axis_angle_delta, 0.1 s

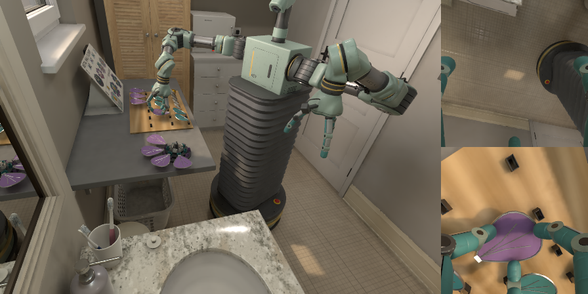R 511 -297 60, 16 -7 -98, 15 -98 9, 52, tips 0 -33 146, 30 16 146, -31 17 146. L 373 477 276, 0 0 -100, 40 -91 0, 142, tips 0 82 147, 71 -41 147, -71 -41 147. Base. Camera 1003 750 645, -55 -60 -58, -78 62 9

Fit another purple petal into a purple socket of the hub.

right position: 0.0 0.0 2.3; rotation: 0.28 -0.86 -0.43 0.2; gripper: 3.8; thumb: 0.0 0.8 -0.2; index: -1.5 -0.7 -0.5; middle: 1.4 -0.7 -0.5
left position: 0.0 0.0 0.0
base: 0.0 0.0 0.0
